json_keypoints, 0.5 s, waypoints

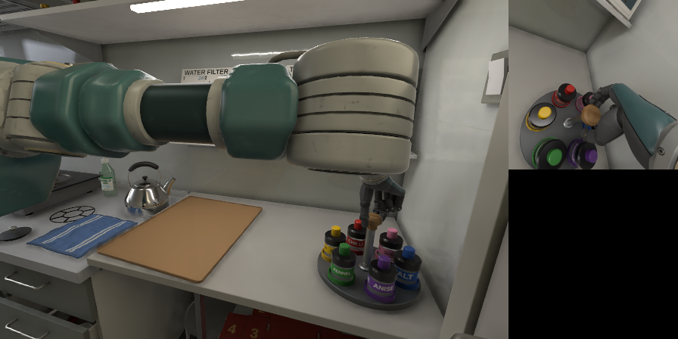R 452 -612 1022, -1 0 -100, 82 -57 -1, 52, tips 15 13 124, 24 80 126, 7 80 125, -10 40 65, -22 39 59. Base. Camera -174 -502 1303, 92 29 -27, 31 -95 0
{"arm": {"points": [453.3, -611.8, 1141.6, 422.2, -591.2, 1022.0, 481.0, -632.2, 1021.2], "thumb": [14.9, 13.2, 124.2], "index": [24.2, 80.3, 125.7], "middle": [6.7, 79.7, 124.9], "ring": [-9.8, 40.1, 65.5], "little": [-21.6, 38.9, 59.5]}, "base": [0.0, 0.0, 0.000]}

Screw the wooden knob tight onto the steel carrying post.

{"arm": {"points": [453.5, -615.1, 1142.5, 416.2, -618.2, 1022.9, 487.9, -611.4, 1022.1], "thumb": [14.6, 13.0, 124.1], "index": [24.2, 80.4, 125.7], "middle": [6.7, 79.7, 124.8], "ring": [-9.8, 40.1, 65.2], "little": [-20.7, 38.8, 59.2]}, "base": [0.0, -0.1, -0.001]}
